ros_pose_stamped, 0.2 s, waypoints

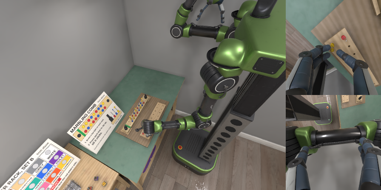R 260 -219 1526, 0 0 -100, 100 0 0, 126, tips 0 -75 146, 12 74 147, -12 74 147. L 389 399 884, 0 0 -100, 81 -59 0, 14, tips 0 16 146, 12 -15 146, -12 -15 146. Base. Camera 77 759 1898, 42 -50 -76, -83 -55 -9
right_pose: {position: {x: 0.2598, y: -0.2191, z: 1.5256}, orientation: {x: -0.707, y: -0.707, z: 0.001, w: 0.000}}
right_gripper: {position: 0.1261}
right_thumb: {thumb_x: 0.0000, thumb_y: -0.0748, thumb_z: 0.1456}
right_index: {index_x: 0.0115, index_y: 0.0736, index_z: 0.1467}
right_middle: {middle_x: -0.0115, middle_y: 0.0736, middle_z: 0.1467}
left_pose: {position: {x: 0.3892, y: 0.3991, z: 0.8842}, orientation: {x: -0.892, y: -0.453, z: 0.000, w: 0.000}}
left_gripper: {position: 0.0144}
left_thumb: {thumb_x: 0.0000, thumb_y: 0.0165, thumb_z: 0.1456}
left_index: {index_x: 0.0115, index_y: -0.0154, index_z: 0.1464}
left_middle: {middle_x: -0.0115, middle_y: -0.0147, middle_z: 0.1463}
base: {forward: 0.0000, left: 0.0000, turn_left: 0.000}

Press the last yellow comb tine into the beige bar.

right_pose: {position: {x: 0.2602, y: -0.2190, z: 1.5256}, orientation: {x: -0.707, y: -0.707, z: 0.001, w: 0.001}}
left_pose: {position: {x: 0.3889, y: 0.3992, z: 0.8528}, orientation: {x: -0.892, y: -0.453, z: 0.000, w: 0.000}}
left_gripper: {position: 0.0150}
left_thumb: {thumb_x: 0.0000, thumb_y: 0.0169, thumb_z: 0.1456}
left_index: {index_x: 0.0115, index_y: -0.0159, index_z: 0.1463}
left_middle: {middle_x: -0.0115, middle_y: -0.0150, middle_z: 0.1463}
